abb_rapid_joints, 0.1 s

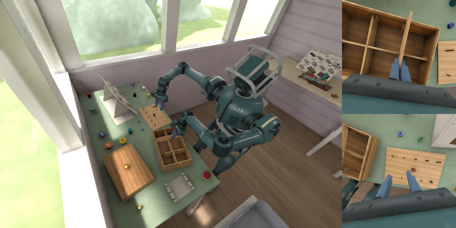R joints 107 82 -102 115 -88 81 11, 412 -371 153, 20 8 -98, 38 -92 0, 40. L joints 92 -4 -101 92 -111 77 88, 424 -128 81, 37 -9 -93, -21 -98 1, 4. Torso joints 369. Base. Camera 827 399 949, -41 -59 -70, -86 51 8
T_ROB_R: MoveAbsJ [107.3,82.4,-102.5,115.3,-88.1,81.2,10.5], vmax, fine, tool0;
T_ROB_R: g_MoveTo 40.0;
T_ROB_L: MoveAbsJ [91.8,-4.3,-100.8,91.7,-111.1,76.8,88.3], vmax, fine, tool0;
T_ROB_L: g_MoveTo 4.0;
Set_torso [369.2];
Set_base [0.0,0.0,0.0];

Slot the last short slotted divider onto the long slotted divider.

T_ROB_L: MoveAbsJ [90.7,-4.5,-101.9,91.2,-112.3,75.9,88.6], vmax, fine, tool0;
T_ROB_L: g_MoveTo 0.0;
